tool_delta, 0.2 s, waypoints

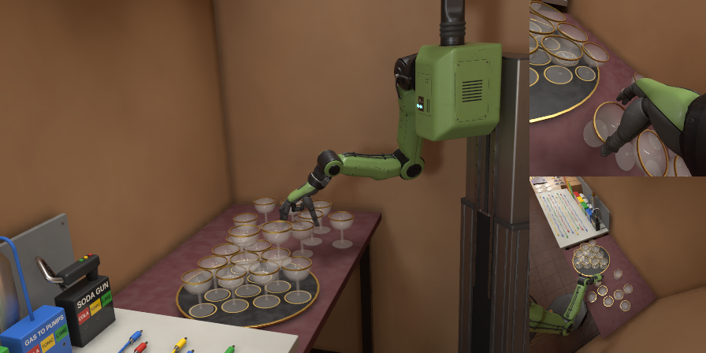R 65 658 1725, 0 100 0, -96 0 27, 92, tips 15 -7 125, 24 101 126, 7 100 125, -10 41 66. Base. Camera 774, -2 28 96, 100 8 0

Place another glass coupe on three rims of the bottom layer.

R500500510500500498472t500510500i500491500m500489500r500500500 B500500500
